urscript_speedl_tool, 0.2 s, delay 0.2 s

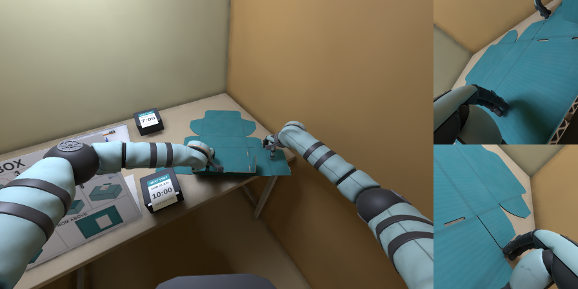R 237 568 497, 1 100 -7, -13 7 99, 64, tips 13 1 105, 18 77 105, 3 78 105. L -27 563 422, 0 100 2, -21 2 -98, 62, tips 12 -2 104, 18 -77 106, 3 -77 106. Base. Head -2 40. Camera 1382, 0 72 69, 100 0 0

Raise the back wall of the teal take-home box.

speedl(in_tool([0.011, -0.110, 0.008, -0.01, 0.02, 0.27]), a=5) # right
rq_move(59) # right
set_thumb([0.000, 0.000, 0.000]) # right
set_index([0.000, 0.000, 0.000]) # right
set_middle([-0.001, -0.005, 0.003]) # right
speedl(in_tool([-0.001, 0.044, 0.000, -0.03, 0.03, 0.27]), a=5) # left
rq_move(59) # left
set_thumb([0.000, 0.000, 0.000]) # left
set_index([0.000, 0.000, 0.000]) # left
set_middle([0.000, 0.000, 0.000]) # left
set_base([0.000, 0.000, 0.00])
set_head([0.00, 0.00])
